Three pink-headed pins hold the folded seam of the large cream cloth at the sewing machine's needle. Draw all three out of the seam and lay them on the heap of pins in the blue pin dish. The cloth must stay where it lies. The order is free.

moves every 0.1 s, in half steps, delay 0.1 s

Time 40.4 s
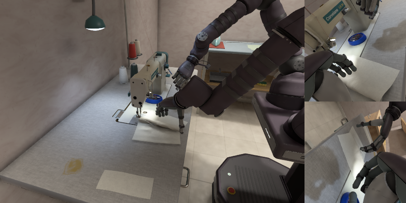C530 R532603460452586513473500404000t517530622i517553623m507535580r491533570l478532562e634498491 L522611397500600510550509414100t515515639i521400641m504400640r487399636l473398621e600498349

L496496565494462499500t500487500i500512500m500512500r500512500l500511500
L496496560492464499500t500487500i500512500m499512500r500512500l500511500
L499498553493468498500t500489500i500512500m499512500r500512500l500512500e501492539
L500500547493470498500t500496500i500511500m500512500r500512500l500511500e506488570
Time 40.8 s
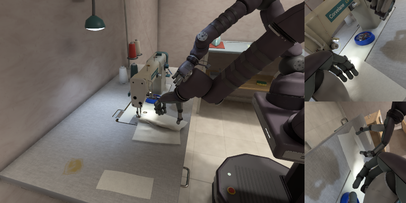C530 R532603460452586513473500404000t517530622i517553623m507535580r491533570l478532562e634498491 L521611407499600507566506425069t515498639i521414641m504414640r487413636l473412621e601497352

L501500549494472499500i500505500m500505500r500505500l500504500e514484604
L499500550494470499500i500504500m500504500r500504500l500502500
L499508550493470500500t500499500l500501500
L497524547493472500500t500498500
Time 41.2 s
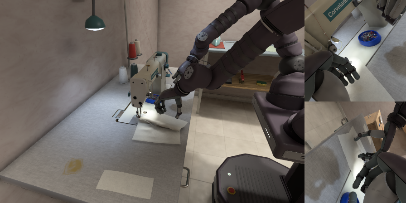C530 R532603460452586513473500404000t517530622i517553623m507535580r491533570l478532562e634498491 L521611416500600503579502439055t515494639i521424641m504424640r487424636l473421621e604494372

L496538535494478502500m501500500
L495542521t500496500i500503499m500501500
L498534507498494501500t500498500i500500499m500500501
L498520501t500496500i500502500m500501500
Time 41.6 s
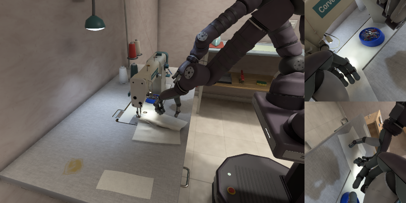C530 R532603460452586513473500404000t517530622i517553623m507535580r491533570l478532562e634498491 L520617421500600500586500448051t515492640i521426641m504425640r487425636l473422621e605497388

Lt499500500i500498501m500499500
Lt500501500
hold
Lt500501500
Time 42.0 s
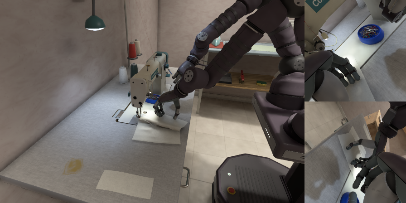C530 R532603460452586513473500404000t517530622i517553623m507535580r491533570l478532562e634498491 L520619422500600500586500449050t515491640i521426641m504425641r487425636l473422621e605498392

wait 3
L503500498
hold
hold
L502498499
hold
hold
R503498500 L502500499
L502502499
L502506499
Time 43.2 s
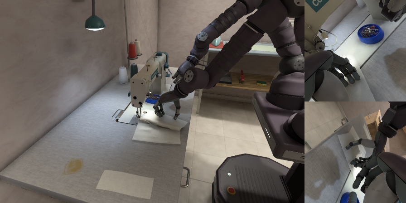C530 R532603460452586513473500404000t517530622i517553623m507535580r491533570l478532562e634498491 L520620421500600500586500449050t515491640i521426641m504425641r487425636l473422621e605498392

L502506499
L502506499
L502506499
L502506499
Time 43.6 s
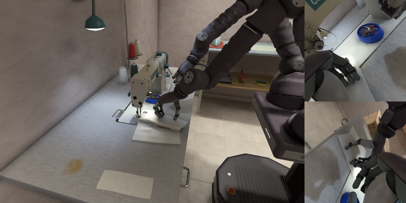C530 R533602460452586513473500404000t517530622i517553623m507535580r491533570l478532562e635498491 L520620421500600500586500449050t515491640i521426641m504425641r487425636l473422621e604499393

hold
hold
Li500499500
hold
